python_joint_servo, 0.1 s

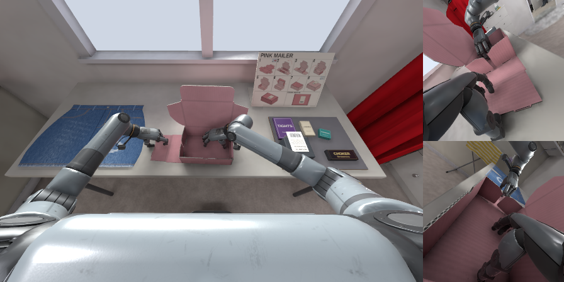R joints 26 34 -51 100 57 -53 -30, 493 -18 18, 5 1 -100, 21 98 2, 88, tips 17 -6 124, 28 98 125, 6 99 125, -17 99 121. L joints 12 45 -17 85 89 -70 -75, 503 284 3, 2 -13 -99, -21 97 -13, 29, tips 18 -15 108, 27 -78 109, 6 -44 75, -13 -40 67. Torso joints 668. Base. Camera 114 0 668, 53 0 -85, 0 -100 0
right.servo_j([0.451, 0.602, -0.894, 1.748, 1.000, -0.927, -0.520])
right.gripper.move(0.088)
right.move_thumb(0.017, -0.006, 0.124)
right.move_index(0.028, 0.098, 0.125)
right.move_middle(0.006, 0.099, 0.125)
right.move_ring(-0.017, 0.099, 0.121)
left.servo_j([0.201, 0.785, -0.301, 1.487, 1.559, -1.222, -1.310])
left.gripper.move(0.029)
left.move_thumb(0.018, -0.015, 0.108)
left.move_index(0.027, -0.078, 0.109)
left.move_middle(0.006, -0.044, 0.075)
left.move_ring(-0.013, -0.040, 0.067)
torso.move(0.668)
base.move(0.000, 0.000, 0.000)

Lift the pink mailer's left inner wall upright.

right.servo_j([0.454, 0.588, -0.906, 1.705, 1.012, -0.920, -0.541])
right.gripper.move(0.074)
right.move_thumb(0.017, 0.006, 0.125)
right.move_index(0.029, 0.099, 0.125)
right.move_middle(0.006, 0.098, 0.126)
right.move_ring(-0.018, 0.100, 0.121)
left.servo_j([0.204, 0.773, -0.315, 1.496, 1.545, -1.211, -1.292])
left.gripper.move(0.028)
left.move_thumb(0.017, -0.016, 0.108)
left.move_index(0.026, -0.078, 0.109)
torso.move(0.667)
base.move(0.000, 0.000, 0.001)
